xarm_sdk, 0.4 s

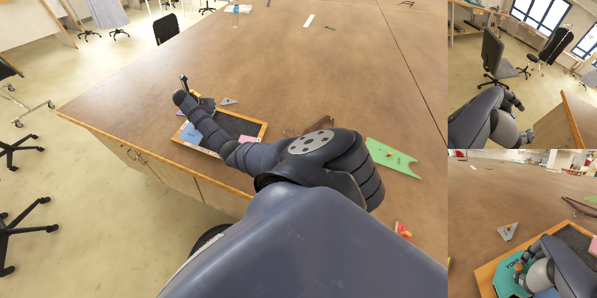R 627 -428 52, 42 -27 -87, -54 -84 0, 3, tips 16 33 124, 17 57 125, 6 45 63, -10 42 56, -22 42 51. L 469 424 247, 63 -62 -47, -66 -74 11, 23, tips 15 -20 124, 15 -73 125, 6 -44 74, -10 -40 66, -22 -39 60. Base. Camera 102 -50 594, 41 -39 -82, -69 -72 0
right.set_servo_cartesian([627.3, -428.4, 52.2, 179.7, -29.9, -32.2])
right.set_gripper_position(26)
right.move_thumb(15.9, 33.0, 123.9)
right.move_index(16.6, 57.1, 125.2)
right.move_middle(6.5, 44.9, 62.8)
right.move_ring(-10.5, 42.0, 56.1)
right.move_little(-21.9, 41.8, 51.1)
left.set_servo_cartesian([468.6, 423.9, 247.4, 166.3, -61.1, -29.4])
left.set_gripper_position(205)
left.move_thumb(15.0, -20.3, 124.5)
left.move_index(15.3, -73.3, 125.3)
left.move_middle(6.1, -43.7, 74.0)
left.move_ring(-9.9, -40.3, 66.2)
left.move_little(-21.5, -39.2, 59.7)
base.move(0.0, 0.0, 0.0)

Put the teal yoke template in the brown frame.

right.set_servo_cartesian([627.4, -427.2, 48.7, 178.3, -30.7, -31.5])
right.set_gripper_position(0)
right.move_thumb(17.2, 43.0, 120.9)
right.move_index(18.0, 47.2, 121.8)
right.move_middle(6.5, 44.9, 62.7)
right.move_ring(-9.9, 41.5, 56.6)
right.move_little(-21.4, 41.7, 51.1)
left.set_servo_cartesian([468.5, 424.0, 247.4, 166.3, -61.1, -29.4])
left.set_gripper_position(206)
left.move_thumb(15.3, -20.2, 123.9)
left.move_index(15.0, -73.4, 125.3)
left.move_middle(6.0, -43.8, 73.5)
left.move_little(-21.3, -39.2, 59.8)
